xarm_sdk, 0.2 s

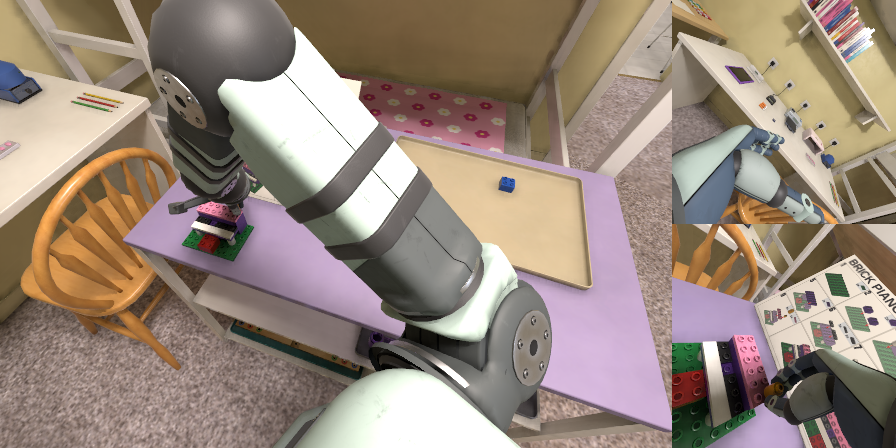R 549 -229 75, 4 2 -100, 81 -59 2, 8, tips 13 27 104, 20 50 105, 6 45 105, -9 35 48. L 501 261 257, 78 -62 9, -61 -73 31, 81, tips 13 10 103, 18 -89 104, 3 -89 105, -11 -90 102. Base. Head -47 53. Camera 104 -53 589, 40 -44 -80, -74 -68 0
right.set_servo_cartesian([549.4, -229.4, 74.6, 179.0, -2.1, 54.0])
right.set_gripper_position(84)
right.move_thumb(13.2, 26.6, 103.9)
right.move_index(19.7, 49.9, 105.3)
right.move_middle(5.6, 44.6, 105.1)
right.move_ring(-8.8, 35.2, 48.0)
left.set_servo_cartesian([500.8, 261.1, 256.6, 74.5, -71.1, 66.3])
left.set_gripper_position(850)
left.move_thumb(12.6, 10.3, 103.3)
left.move_index(17.8, -89.0, 104.3)
left.move_middle(3.3, -89.5, 105.3)
left.move_ring(-10.6, -90.1, 102.1)
base.move(0.0, 0.0, 0.0)
head.move(-47.4, 53.2)

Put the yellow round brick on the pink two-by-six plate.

right.set_servo_cartesian([549.4, -229.3, 74.4, 179.0, -2.1, 54.0])
right.set_gripper_position(65)
right.move_thumb(12.2, 26.6, 103.9)
right.move_index(19.7, 49.9, 106.3)
right.move_middle(5.6, 45.6, 105.1)
right.move_ring(-8.8, 35.2, 47.9)
left.set_servo_cartesian([500.8, 261.1, 256.7, 74.4, -71.1, 66.4])
head.move(-47.3, 53.2)
